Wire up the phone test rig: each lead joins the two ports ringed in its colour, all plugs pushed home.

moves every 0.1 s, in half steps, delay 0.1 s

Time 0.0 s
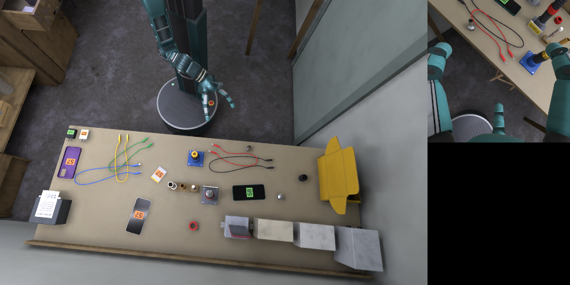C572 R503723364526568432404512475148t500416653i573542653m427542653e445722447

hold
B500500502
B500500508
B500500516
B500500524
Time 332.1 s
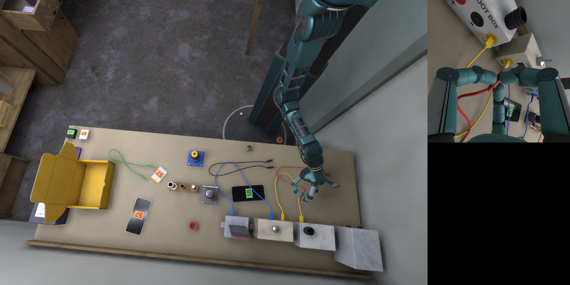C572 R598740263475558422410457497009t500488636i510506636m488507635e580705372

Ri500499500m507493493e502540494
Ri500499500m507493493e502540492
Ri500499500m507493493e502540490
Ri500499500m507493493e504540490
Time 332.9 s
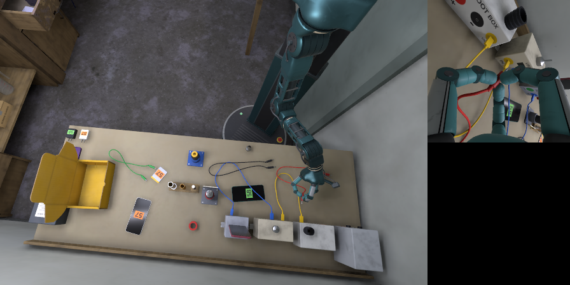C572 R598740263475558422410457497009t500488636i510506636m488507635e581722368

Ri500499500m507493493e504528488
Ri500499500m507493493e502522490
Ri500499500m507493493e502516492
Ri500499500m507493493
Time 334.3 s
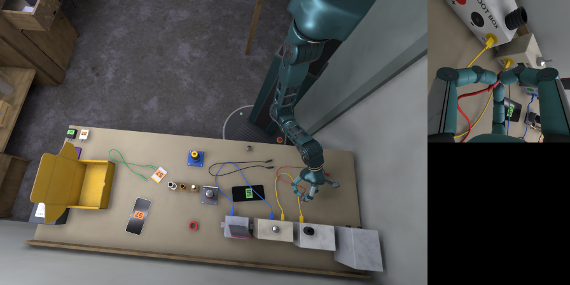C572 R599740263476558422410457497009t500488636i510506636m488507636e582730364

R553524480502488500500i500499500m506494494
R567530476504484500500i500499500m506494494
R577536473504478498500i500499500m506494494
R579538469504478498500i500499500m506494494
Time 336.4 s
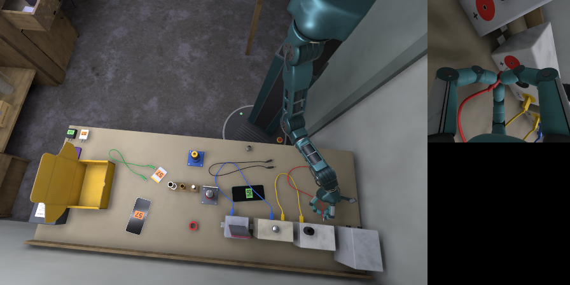C572 R626757244495561421412459474009t500488636i510506636m488507636e591723347

R498498486i500499500m505494495
R498500492i500499500m505494495
R498502494i500499500m505494495
R496504496i500499500m505494495
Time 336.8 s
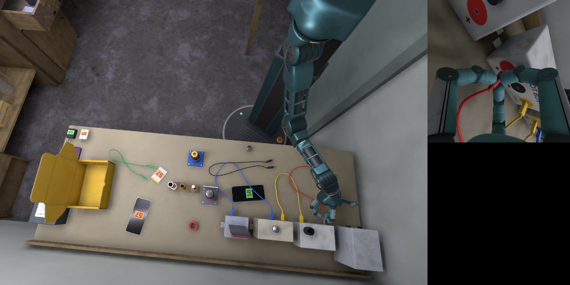C572 R626757241494561421412459475009t500488636i510506636m488507636e592721344

R496504498i500499499m505494495
R498502496i500499499m505494495
R500500496i500499500m505494495
R500496498t500504498i496498497m506495495
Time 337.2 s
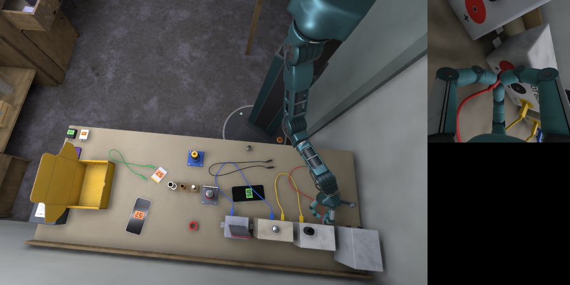C572 R625758240494561421412459475009t500488636i510506636m488507635e591721343

R500494498t500502500i499499499m503496498
R500496494t500502499i499499499m503496497
R500498492t500503498i498499499m505495496
R500498492t500504497i497499498m505495495
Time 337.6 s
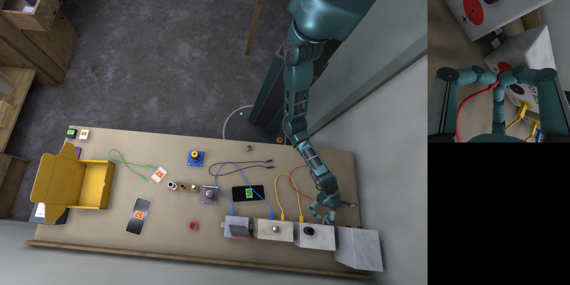C572 R625757240494562421412459475008t500487636i508505634m488507636e592720343

Ri497498497m506494495
Rt500505497m507494494
Rm507493494
Rt500504498i499499500m505495496
R500500498t500501499i500500501m502499499
Rt500499500i501501501m499500500
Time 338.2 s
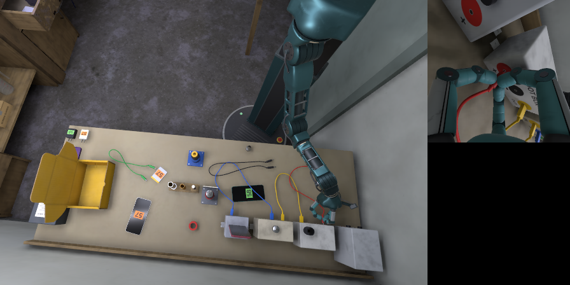C572 R625757239494562421412459475006t500487636i506503632m488507636e592720342

Rt500498500i502501501m499501500
Rt500498500i503502500m498501500
R500502500496500500500t500497500i503502500m498501500
R500502502490500500500t500494500i507504501m495503500
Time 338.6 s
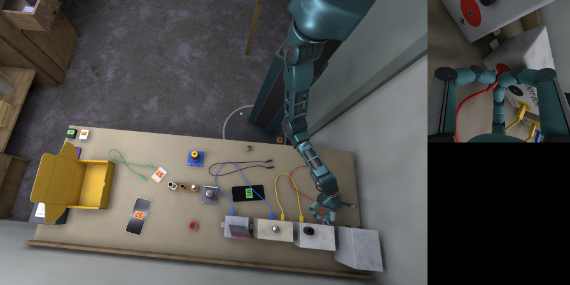C572 R625757239494561421412459475009t500486636i507504633m486508636e592720342

R500502504480502501500i509505503m496502500
R500504504472502501500i508505503m498501500
R500504504468502503500i506503503m500500501
R500506504464502503500
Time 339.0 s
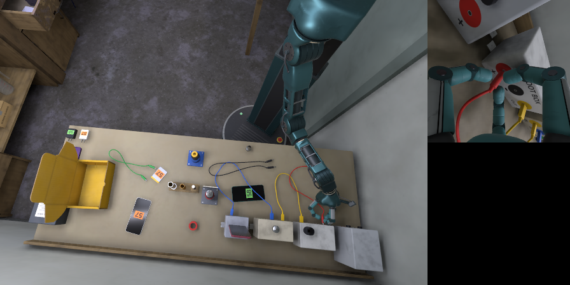C572 R625757239493550414412456482022t500480636i515509635m482510636e591723347

R500506504462502501500i501500501
R498506504462502501500
R500504504468502503500
R500504504474502503500
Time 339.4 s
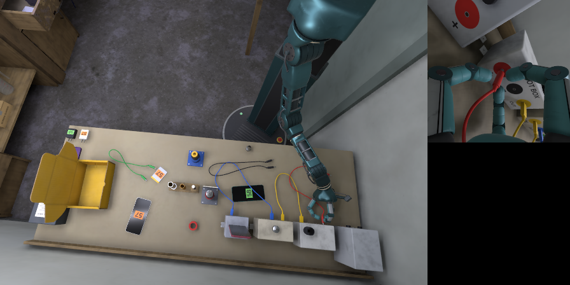C572 R625757239491525404413452496024t500479636i518510636m483510637e589726355

R500502502482502501500
R498502502488502500500
hold
R500500500
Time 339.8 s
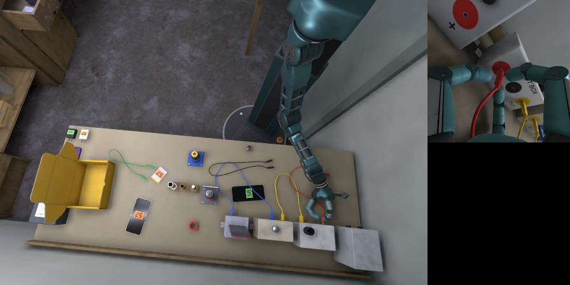C572 R625757240489511401413450504024t500480636i518510636m483510637e590727356

Rm501500500
Rt500505501i496498500m505497500
hold
Rt500505500i496497500m505497500
Rt500504500i496497500m505497500
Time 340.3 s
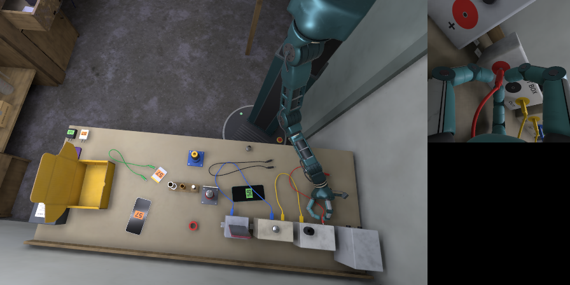C572 R625757240489510401413450505017t500483637i515509637m486508637e590727356

Rt500504500i496497500m505497500
Rt500504500i496497500m505497500
Rt500500499i499500499m501499499
Rt500507494i491495492m510494491
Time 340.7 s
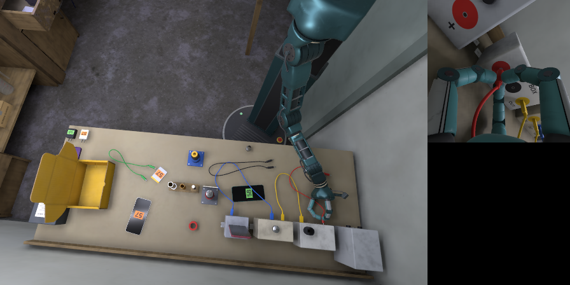C572 R625757240489510401413450505008t500487637i511507637m490506638e590727356

Rt500513489i483490484m518490482
Rt500517486i478487478m522487477
Rt500514489i480488481m519489481
Rt500515488i478487479m521488479
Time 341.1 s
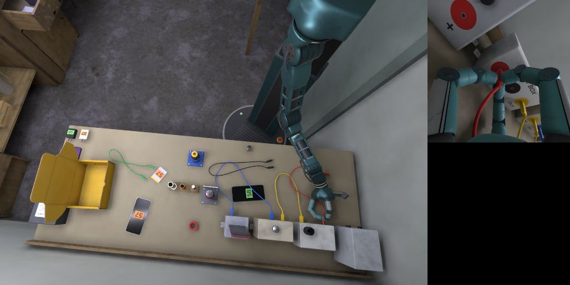C572 R625757240489510401413451505006t500489635i511506636m492505636e590727356

R502504500
hold
R500504498
R500504496
